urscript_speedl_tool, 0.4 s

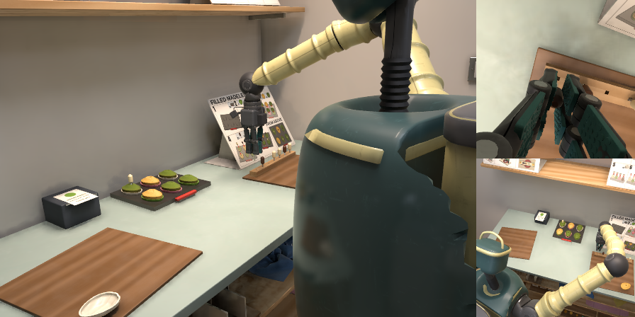R 38 405 1442, 0 100 0, 57 0 82, 10. Base. Camera 514, -1 29 96, 100 5 0

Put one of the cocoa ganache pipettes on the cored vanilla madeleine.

speedl(in_tool([0.157, -0.149, -0.068, 0.00, 0.00, 0.01]), a=5)
rq_move(237)
set_base([0.000, 0.000, 0.000])
